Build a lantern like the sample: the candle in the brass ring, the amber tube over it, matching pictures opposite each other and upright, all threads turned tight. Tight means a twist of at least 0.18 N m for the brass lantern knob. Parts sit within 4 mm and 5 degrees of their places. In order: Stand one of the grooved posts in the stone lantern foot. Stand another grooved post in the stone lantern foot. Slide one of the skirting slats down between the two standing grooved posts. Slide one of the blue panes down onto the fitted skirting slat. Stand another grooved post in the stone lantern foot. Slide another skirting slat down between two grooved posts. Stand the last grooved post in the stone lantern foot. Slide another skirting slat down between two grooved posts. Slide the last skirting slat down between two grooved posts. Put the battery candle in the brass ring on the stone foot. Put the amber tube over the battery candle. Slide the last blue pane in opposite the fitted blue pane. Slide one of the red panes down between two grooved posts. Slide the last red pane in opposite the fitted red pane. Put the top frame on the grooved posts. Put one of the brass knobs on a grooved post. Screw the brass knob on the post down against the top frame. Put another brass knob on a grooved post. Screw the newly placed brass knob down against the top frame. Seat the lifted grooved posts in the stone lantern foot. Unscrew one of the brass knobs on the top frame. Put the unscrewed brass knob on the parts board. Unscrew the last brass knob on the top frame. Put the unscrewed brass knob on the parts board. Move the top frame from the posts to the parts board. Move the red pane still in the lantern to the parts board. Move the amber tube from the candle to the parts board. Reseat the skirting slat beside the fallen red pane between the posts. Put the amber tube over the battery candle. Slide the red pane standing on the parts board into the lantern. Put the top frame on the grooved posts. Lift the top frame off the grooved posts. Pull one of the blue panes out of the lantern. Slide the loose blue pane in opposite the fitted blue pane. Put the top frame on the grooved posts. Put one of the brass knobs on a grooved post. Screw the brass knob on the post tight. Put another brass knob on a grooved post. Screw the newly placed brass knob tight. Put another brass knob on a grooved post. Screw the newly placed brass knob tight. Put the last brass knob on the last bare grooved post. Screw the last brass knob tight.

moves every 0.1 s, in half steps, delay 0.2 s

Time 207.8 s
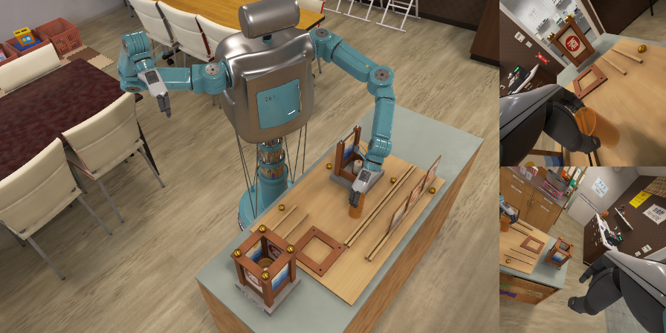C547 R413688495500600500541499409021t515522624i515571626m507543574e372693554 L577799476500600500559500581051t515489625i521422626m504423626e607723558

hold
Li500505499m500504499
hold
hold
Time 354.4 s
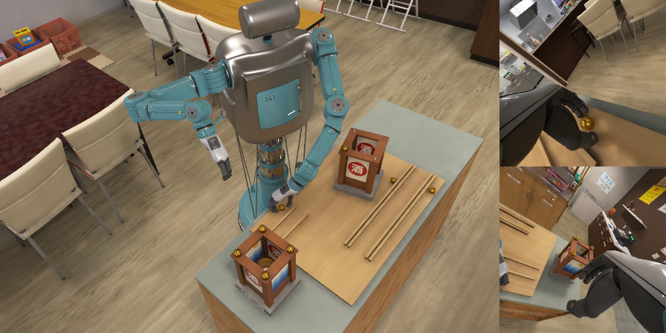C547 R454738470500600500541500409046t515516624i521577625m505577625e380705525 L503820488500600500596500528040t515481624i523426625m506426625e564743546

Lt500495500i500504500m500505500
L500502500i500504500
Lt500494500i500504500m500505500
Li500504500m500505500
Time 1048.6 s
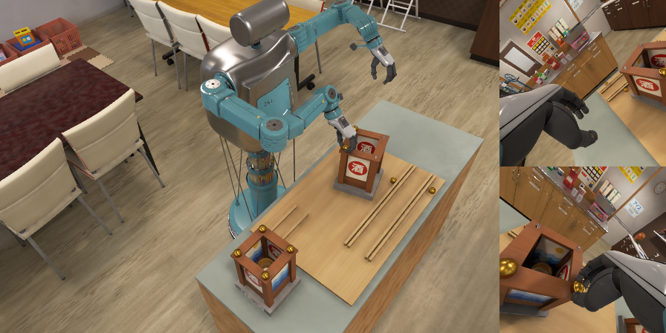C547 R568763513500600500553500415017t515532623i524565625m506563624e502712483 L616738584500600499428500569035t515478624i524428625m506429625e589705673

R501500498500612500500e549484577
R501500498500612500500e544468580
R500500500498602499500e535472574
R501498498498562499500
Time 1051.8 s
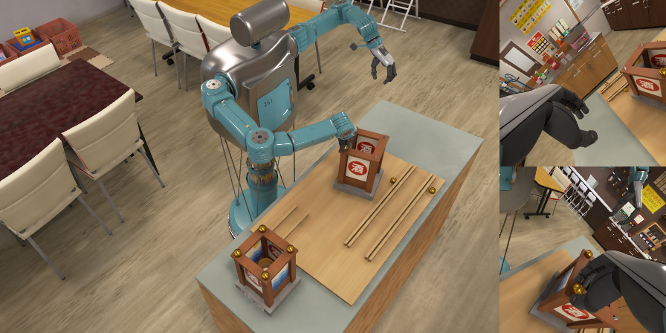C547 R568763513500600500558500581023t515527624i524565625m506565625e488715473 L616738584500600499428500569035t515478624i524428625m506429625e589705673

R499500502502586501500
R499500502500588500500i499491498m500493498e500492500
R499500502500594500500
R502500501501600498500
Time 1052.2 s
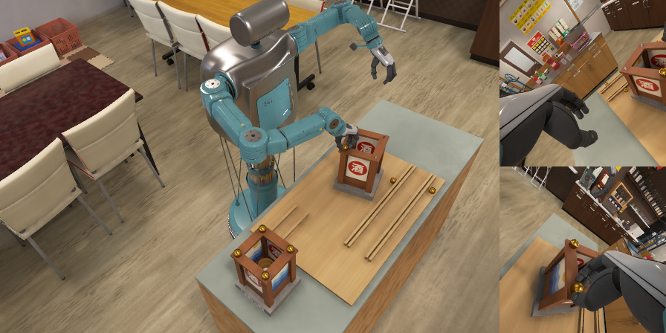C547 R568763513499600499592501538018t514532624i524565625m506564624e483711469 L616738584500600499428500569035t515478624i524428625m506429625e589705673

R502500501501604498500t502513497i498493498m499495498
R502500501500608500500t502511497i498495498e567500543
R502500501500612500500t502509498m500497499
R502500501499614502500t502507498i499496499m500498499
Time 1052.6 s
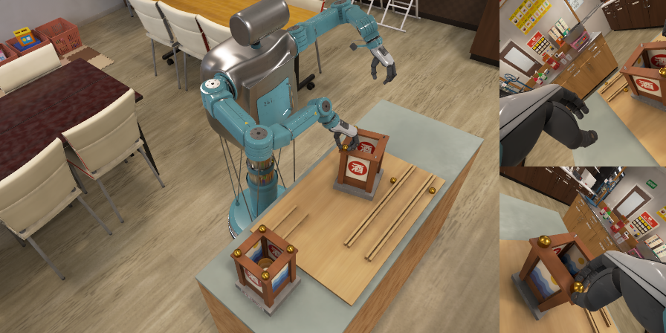C547 R568763513500600500595500468018t515532624i524564625m506563625e489712473 L616738584500600499428500569035t515478624i524428625m506429625e589705673

R501500503499614502500e576486575
R500500500499614502500i500496499e569468576
R501500498499612502500
R502500501499612502500t503509498i500495499e553490579
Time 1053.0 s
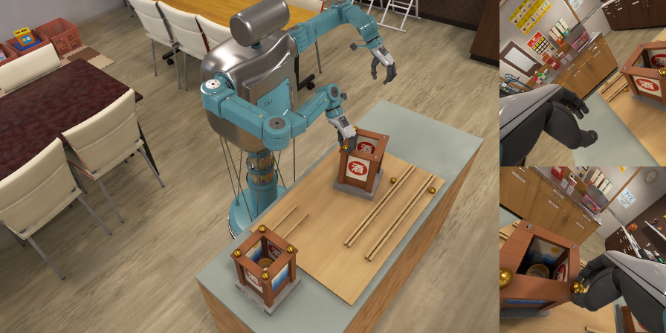C547 R568763513500600501551501414019t514531624i523565625m506564625e504712486 L616738584500600499428500569035t515478624i524428625m506429625e589705673

R500502500499612502500t503510498m500497499e548470581
R501500498498610499500i499496499e541462581
R501500498498578499500t502504499i499498499m500499499
R501500498t500499500i500501500m499500500
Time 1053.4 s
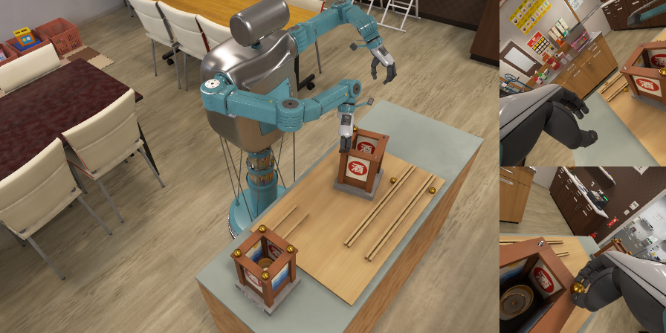C547 R568763513499600501462500408019t514531624i524564625m506564625e516707502 L616738584500600499428500569035t515478624i524428625m506429625e589705673

R499500497500472500500m500501500
R498500499500422500500t501498500i500502500m500501500e477488448
R498500499500394500500t501498500i500503500m500503500e464492428
R500500500502388501500t500496500i500505500m500504500e457504423
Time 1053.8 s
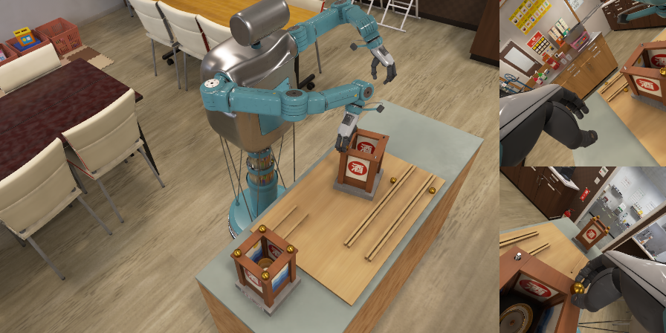C547 R569763513500600500440500420021t513529624i524565625m505565625e518704508 L616738584499600499428500569035t515478624i524428625m506429625e589705673

R500500500500390500500t501495500m500504500
R500500500501390498500i500503500m501503500
R497498501500388500500
R497498501502388501500
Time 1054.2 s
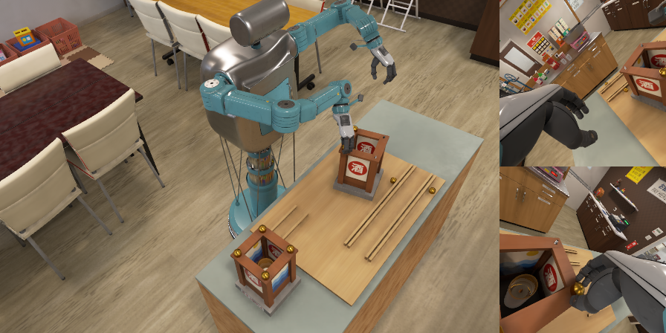C547 R569764513500600500514500401029t514525624i524569625m506569625e510704492 L616738584499600499428500569035t515478624i524428625m506429625e589705673

R498500499502390501500m500501500e428488437
R499502497500390500500
R501500498500394500500
R500500500502402501500e452496470
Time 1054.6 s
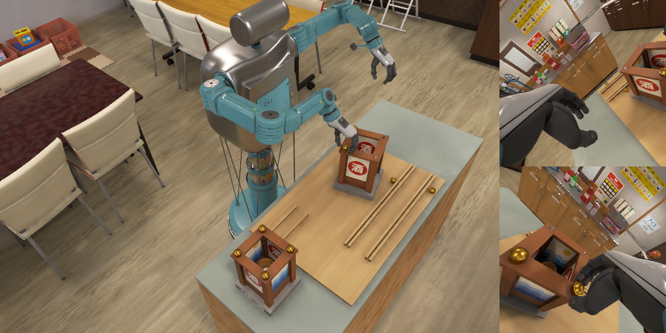C547 R568763513499600500582500443033t515523624i524570625m507570625e495701477 L616738584499600499428500569035t515478624i524428625m506429625e589705673

R501500498502410501500t500501500
R501500496502418501500t501506499i499498500m500498500e484494492
R503500497502424501500t500501500i499500500m500501500
R503498497501424498500t501505499i500498500m500498500
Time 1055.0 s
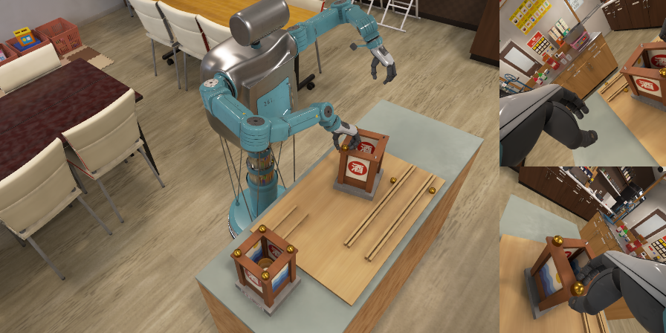C547 R568763513499600499600501505033t515523624i524570625m506571625e485700470 L616738584500600499428500569035t515478624i524428625m506429625e589705673

R503500499501420498500t500499500i501500500m500499500e513576505
R500500500500416500500t500503500i500496500m500496500e529592518
R499502502500440500500i500496500m500496500e526568521
Ri500496500m500496500
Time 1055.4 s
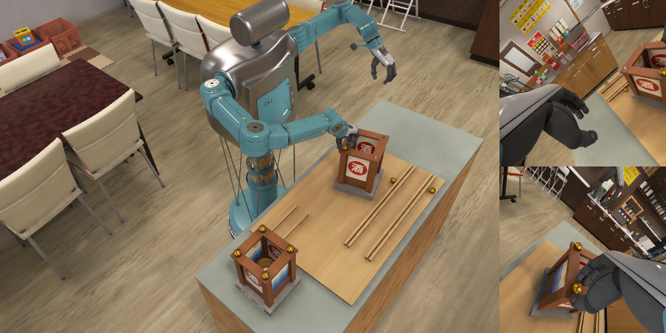C547 R568763512500600500577500564028t515527624i524569625m506569625e485707470 L616738584500600499428500569035t515478624i524428625m506429625e589705673

R500500500498522499500t499500500i500499500m500499500
R498502499498562499500t500506498i499498499m500498499
R498500499500584500500t501514496i499494498m500494498
R499498502500588500500t502516496i499492498m500493498
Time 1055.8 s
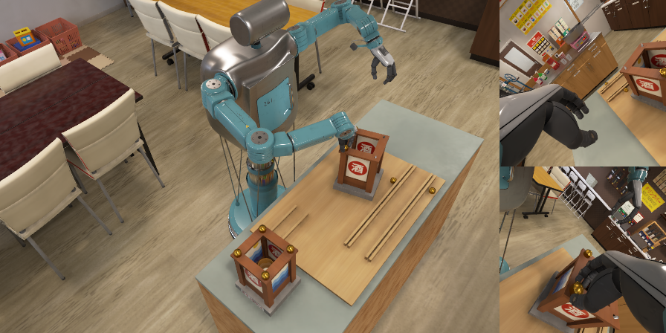C547 R568763513500600500563500578023t515528624i524565625m506565625e487716472 L616738584500600499428500569035t515478624i524428625m506429625e589705673

R499498502500586500500e493484495
R500498500501590498500
R502500501503598499500t504510498i499494499
R502500501500604500500t504507498i499495499m499495498
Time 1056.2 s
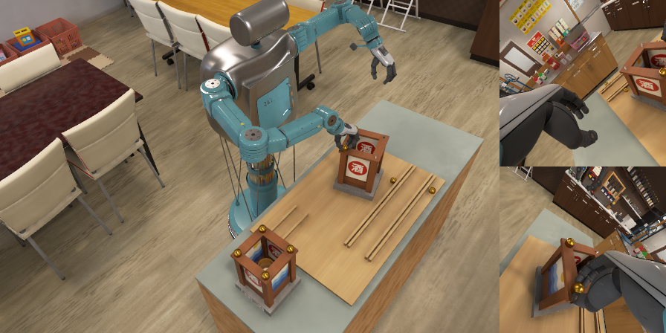C547 R568763513499600499596501528018t513532623i524564625m507565625e483710469 L616738584499600499428500569035t515478624i524428625m506429625e589705673

R503500503500608500500t505508498e564500540
R503500503500612500500i498494498m500497499
R503500503500614500500t508509498m500499500
R504502506500612500500t509508498e578496574
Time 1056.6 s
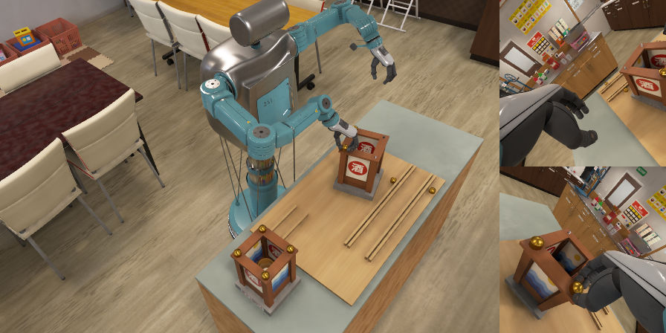C547 R568763512499600500590501455016t510532623i525564625m506562624e491711474 L616738584500600499428500569035t515478624i524428625m506429625e589705673

R504502506500612500500e574472579
R503500503499612502500t509508498e565482579
R506500502500612500500i499495499e558492581
R506502502500614500500t510506499e551480582
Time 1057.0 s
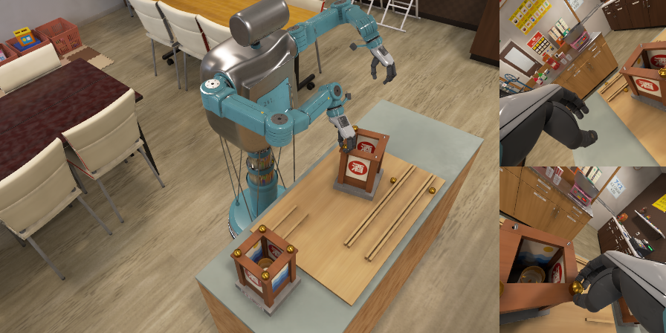C547 R568763513500600501528501404016t511532623i523564625m506561624e506710488 L616738584500600499428500569035t515478624i524428625m506429625e589705673

R506502502499614502500t506508499i500494499m500498500e545468587
R506502502502592501500t503508498e534474571
R504502500503550499500m500499500
Rt505502500i499496499m500501500
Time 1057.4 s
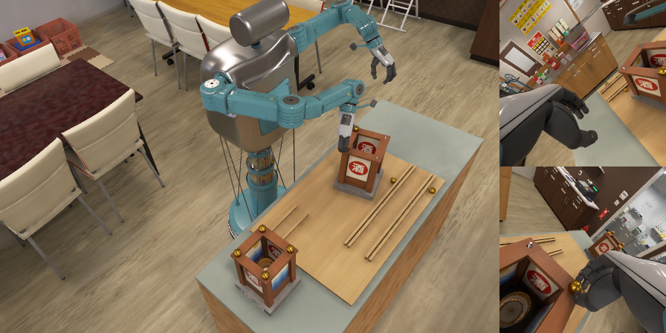C547 R568763513500600500449499414014t512533623i523564625m506560624e517706505 L616738584500600499428500569035t515478624i524428625m506429625e589705673

Rt507500500m500502500
R503500499t507499501i499498500m500503501
Rt504500500m500501500
R503502499500498500500t500501500i500499500m500499500
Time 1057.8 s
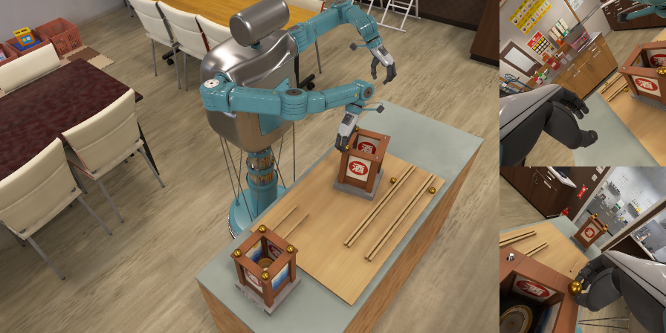C547 R568763513500600500432500427013t509534623i524564625m506560624e519704509 L616738584500600499428500569035t515478624i524428625m506429625e589705673

R503502499502476501500t499501500i500501500
R503502499502434501500t500500499i500502500m500501500e479494455
R500502500502402501500t500499500i500502500m500502500e470500434
R497502501502390501500t501498500i500502499m500503500e459506424
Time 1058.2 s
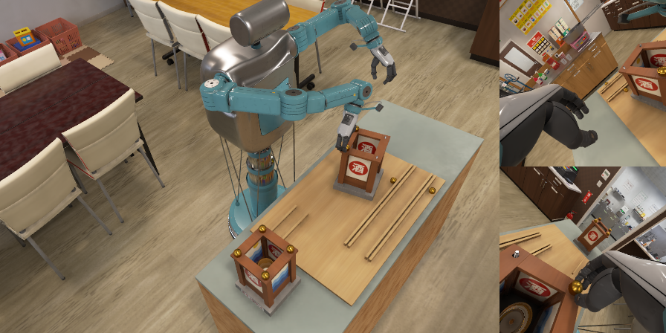C547 R569763513500600500442500418015t508533623i524565626m506560624e519704508 L616738584500600499428500569035t515478624i524428625m506429625e589705673

R500500500500388500500t503492501i500505499m500508501
R502500501500388500500t506491501i500504499m500508501
R501500503500390500500t507491501i500502499
R500500504502390501500t506494500
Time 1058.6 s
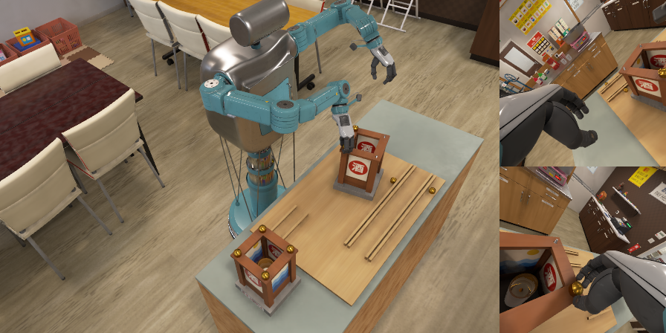C547 R568763513500600500519500402028t510526624i524573626m506566625e510703493 L616738584499600499428500569035t515478624i524428625m506429625e589705673

R502500507502408501500t502499500i501497499
R505502510503448499500t500502500i502496499
Ri503495500
R507504516i503495500
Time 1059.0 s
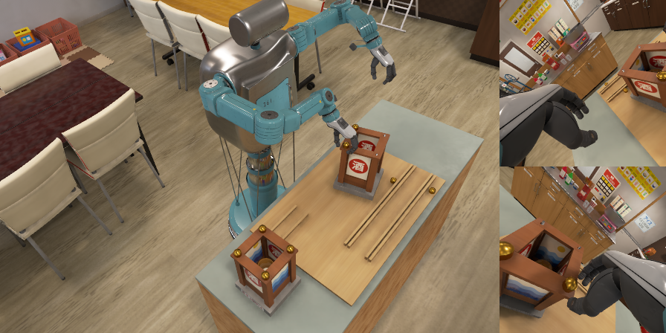C547 R567763511500600499576499436038t516520624i521575625m506570625e497701479 L616738583500600499428500569035t515478624i524428625m506429625e589705673

Rt499500500i504500500
Ri503497500
hold
Ri503497501
R504506512
R502508512i503497500
R503510510t501504500i503499500m500498500
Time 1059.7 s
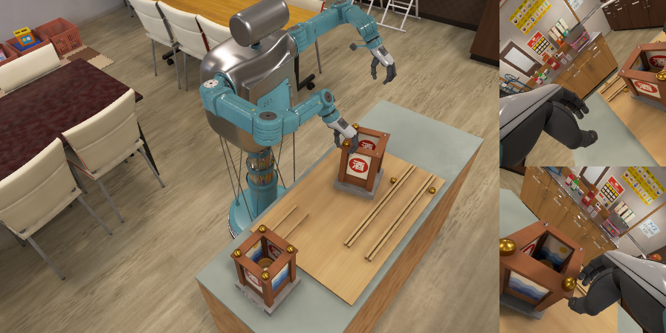C547 R568763511501600499578499438036t515522624i521574625m506570625e496701478 L616738584500600499428500569035t515478624i524428625m506429625e589705673

R503510510t501511498i502496499m500495499
R501510509t501513497i502494499m500494498
Rt501508498i502495499m500498499
R503508510t501505499m500498499
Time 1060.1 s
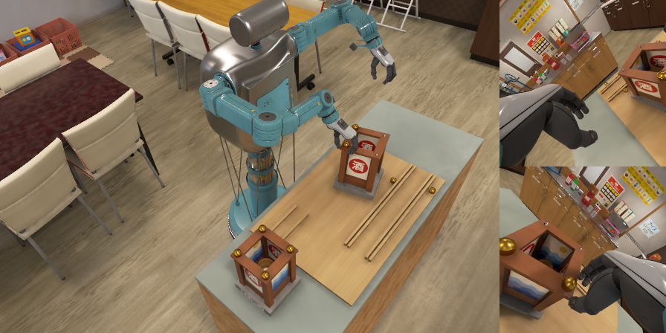C547 R567763510501600499578499438032t515524624i521574625m506568625e495701477 L616738584500600499428500569035t515478624i524428625m506429625e589705673

R503508510t501505499i503493499m500499500
R503508510t501504499i503494499
R503510510t500502500i503495500m500501501
R502510507t500500501i503496500
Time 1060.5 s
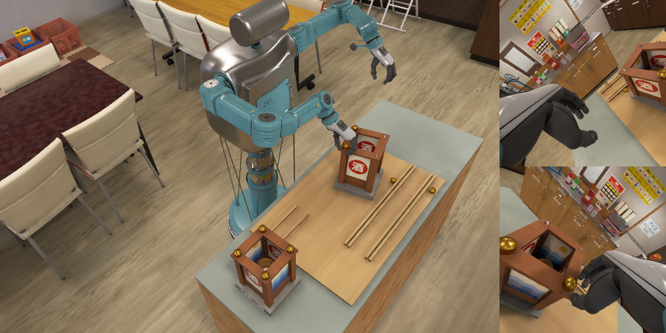C547 R567764510500600499578499438026t515529623i521575625m506565623e494702476 L616738584500600499428500569035t515478624i524428625m506429625e589705673

R502512507t500499501i503497500m500503501
R502514507t500497501
R500514504i502498500e500498500
R499514502t499496501
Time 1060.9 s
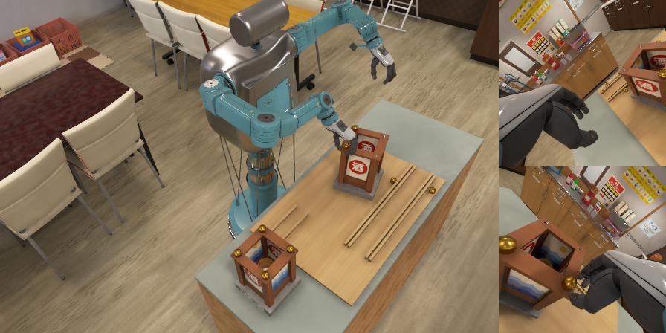C547 R567764509501600499578499438026t516529623i521575625m506566624e494702476 L616738584500600499428500569035t515478624i524428625m506429625e589705673

R497514501m501501501
R496512500t499496501i502498500m501503501
R496510499
R495510496m500502500
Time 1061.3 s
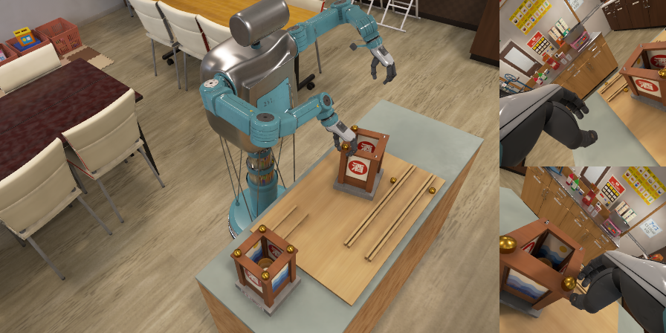C547 R566764508501600500579499438028t516528624i522574625m506568625e493701476 L616738584500600499428500569035t515478624i524428625m506429625e589705673

R495508496
R497508497t499497500
Rt500498500
hold
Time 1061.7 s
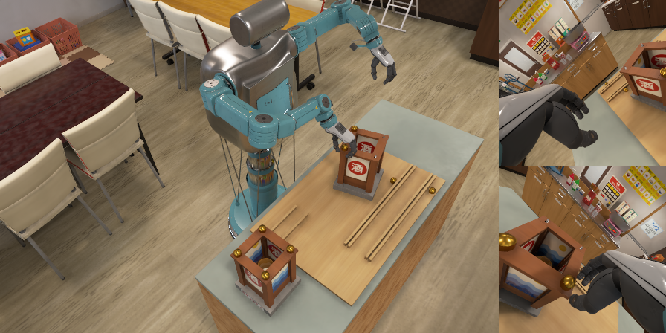C547 R565765507500600500579500439031t515526624i523573625m507570625e491701474 L616738584500600499428500569035t515478624i524428625m506429625e589705673

Rt500499500i500498500
Rt500499500
Ri501497500
R500498500t500497500i501500500m500503500
R500490500
R501484503i500501500m500502500
